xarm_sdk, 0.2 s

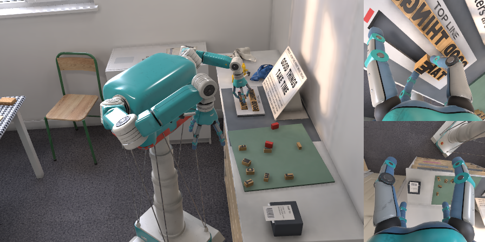R 446 -182 439, -1 0 -100, 0 100 0, 126, tips 0 -73 123, 72 0 123, 0 72 123, -72 0 123. L 102 642 61, 19 6 -98, 77 62 19, 35, tips 0 24 123, 90 0 114, 0 -24 123, -89 0 114. Base. Camera 1110 -1042 1288, -55 60 -58, 77 63 -8
right.set_servo_cartesian([446.4, -182.5, 438.8, 179.9, -0.3, -180.0])
right.set_gripper_position(850)
right.move_thumb(0.0, -72.6, 123.2)
right.move_index(72.4, 0.0, 123.3)
right.move_middle(0.0, 72.4, 123.3)
right.move_ring(-72.4, 0.0, 123.3)
left.set_servo_cartesian([102.0, 642.0, 61.1, 169.3, 3.8, 128.0])
left.set_gripper_position(236)
left.move_thumb(0.0, 24.3, 122.8)
left.move_index(89.9, 0.0, 113.5)
left.move_middle(0.0, -24.2, 123.1)
left.move_ring(-89.3, 0.0, 113.5)
base.move(0.0, 0.0, 0.0)

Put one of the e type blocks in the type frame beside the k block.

right.set_servo_cartesian([446.3, -182.5, 438.7, 179.9, -0.3, -180.0])
left.set_servo_cartesian([102.3, 639.8, 55.5, 169.3, 3.8, 127.0])
left.set_gripper_position(136)
left.move_thumb(0.0, 22.3, 122.6)
left.move_index(89.5, 0.0, 114.1)
left.move_middle(0.0, -20.7, 121.9)
base.move(0.0, 0.1, 0.0)
